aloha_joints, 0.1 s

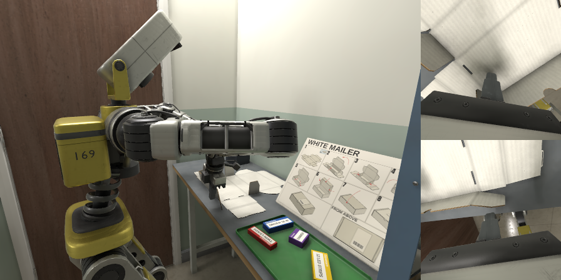R joints 90 36 -111 123 -104 61 -79, 333 -64 57, 4 20 -98, -17 -96 -21, 0. L joints 92 27 -116 81 102 -64 -11, 489 130 34, -5 -8 -100, -86 -50 9, 0. Torso joints 404. Base. Camera -81 -677 455, 54 81 -23, 83 -56 -1
[1.603, 0.476, -2.019, 1.414, 1.778, -1.118, -0.183, 0.00, 1.566, 0.621, -1.929, 2.149, -1.819, 1.069, -1.387, 0.00, 0.404, 0.000, 0.000, 0.000]

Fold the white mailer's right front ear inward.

[1.604, 0.469, -2.014, 1.428, 1.746, -1.132, -0.307, 0.14, 1.567, 0.621, -1.929, 2.148, -1.816, 1.070, -1.389, 0.00, 0.404, 0.000, 0.000, 0.000]
